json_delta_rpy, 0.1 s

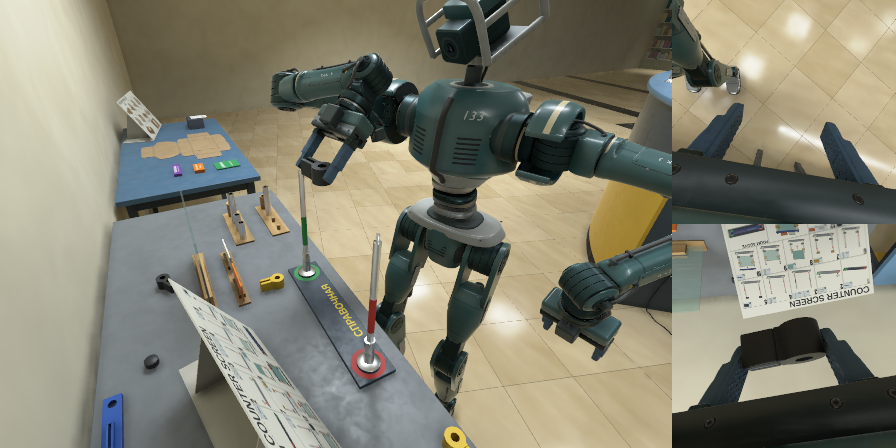R 493 -64 475, 69 -5 -72, 7 100 -1, 73. L 231 400 167, -44 7 -90, 17 99 0, 82. Base. Camera 895 388 721, -61 -60 -52, -70 71 0

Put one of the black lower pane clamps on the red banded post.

{"right": {"position": {"x": -8.0, "y": 15.7, "z": -13.7}, "rotation": {"roll": -0.1, "pitch": 0.0, "yaw": -3.3}, "grip": 0.58}}
